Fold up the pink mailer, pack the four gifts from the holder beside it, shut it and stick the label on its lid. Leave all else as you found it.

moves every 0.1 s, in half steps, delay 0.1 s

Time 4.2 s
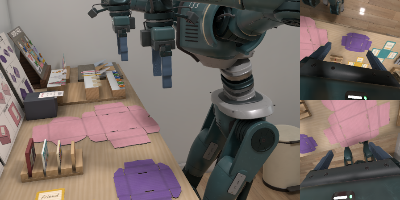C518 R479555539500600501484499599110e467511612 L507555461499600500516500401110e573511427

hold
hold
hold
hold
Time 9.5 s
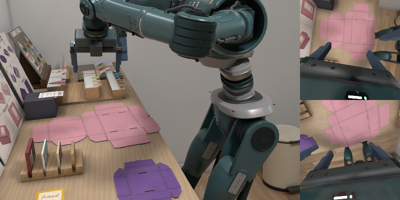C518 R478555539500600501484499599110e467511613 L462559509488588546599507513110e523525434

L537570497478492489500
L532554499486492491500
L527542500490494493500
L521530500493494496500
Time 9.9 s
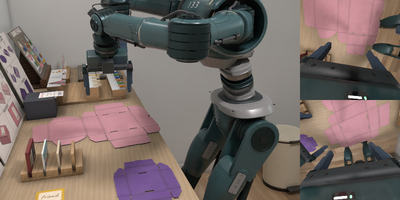C518 R478555539500600501484499599110e467511613 L469575508493595529599502517110e521527435

L513520500495496496500
L506510500
hold
hold
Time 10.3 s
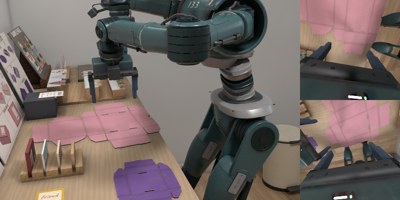C518 R478555539500600501484499599110e467511613 L472579508495597525598500520110e521529435

R496526507498522501470 L475512507496500505460
R490554514495546503500 L447528515491498510460
R486568519493556504500 L433536519486498510460e445500536
R487566517493558504500 L433534519486498512460
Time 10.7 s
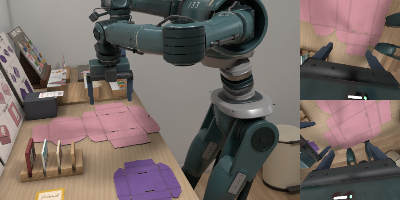C518 R478560541499600499499501600096e466513615 L467582509492597522598503520097e517529437

R487566517493558504500 L434532517488498513460
R487564517493556504500 L436534518488498513460
R487566517494556505500 L435534520488498513460
R487566517494556505500 L435534520488500513460
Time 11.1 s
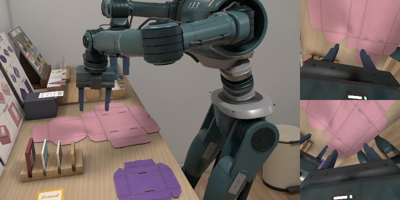C518 R475574544495600495539507592080e466519621 L453589513484598513597513521061e507530446

R487566517493556504500 L434534517488500513460
R486566519493558504500 L434534517488498513460
R488564519493558502500 L435532520488498513466
R486564519493556504500 L436532518488498513500
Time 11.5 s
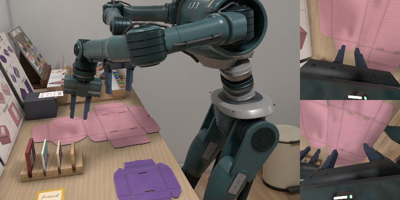C518 R472588548489599494573512568080e466526625 L440597517475597504595524520025e498533456

R487564517493556504500 L436532518486498512500
R488562517494552505500 L440530517488498511500
R492538512497534503500 L463518512493500508500
L486506504
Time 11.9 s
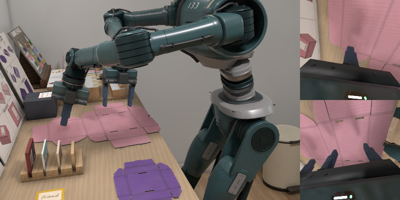C518 R469601552484599495593517533080e466534628 L426603521468594494593533519000e491536468

R501500498 L498498499
hold
R500502500 L500502500
R501516504 L499516502
